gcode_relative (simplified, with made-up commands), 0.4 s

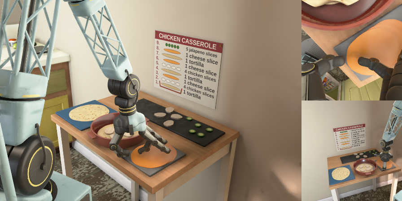R 486 -53 888, 8 -9 -99, 62 -78 11, 29, tips 0 -28 158, 30 122 159, 0 25 160, -30 122 160. Base. Camera -273 -534 1496, 80 44 -40, 49 -87 2

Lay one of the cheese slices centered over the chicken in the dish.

G91 G1 X1.3 Y0.2 Z-8.9 A0.0 B0.0 C0.0 S29.1
